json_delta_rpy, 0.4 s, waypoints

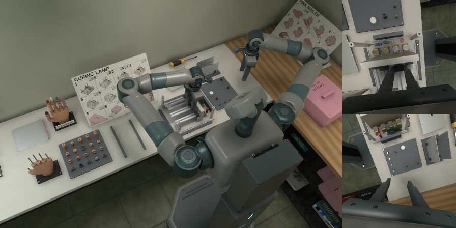R 459 -361 189, 0 0 -100, 90 -44 0, 60. L 452 -28 89, 0 0 -100, -100 1 0, 31. Base. Camera -354 589 1464, 49 -30 -82, -47 -88 4

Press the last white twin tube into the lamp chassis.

{"right": {"position": {"x": 0.1, "y": -0.1, "z": -0.1}}, "left": {"position": {"x": 0.0, "y": -6.4, "z": 0.0}, "rotation": {"roll": -0.3, "pitch": -0.1, "yaw": 0.0}, "grip": 0.00}, "base": {"forward": 0.0, "left": -0.2, "turn_left": 0.0}}
